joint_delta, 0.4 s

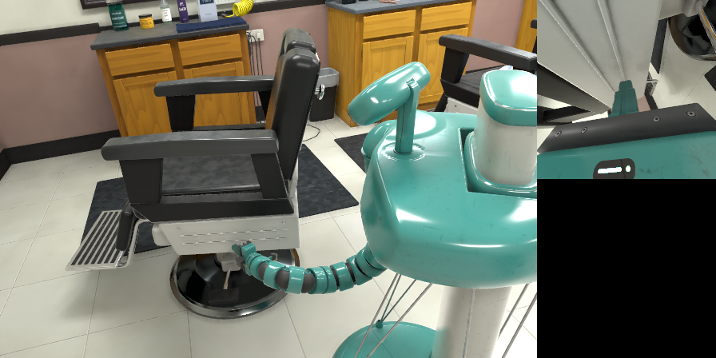R joints -36 0 12 29 -54 -28 -23, 655 -177 479, 82 -56 -13, -9 9 -99, 0. Torso joints 238. Camera 60 868 1450, 33 -80 -50, -94 -33 -9

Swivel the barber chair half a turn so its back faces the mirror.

R509490515509483488518500
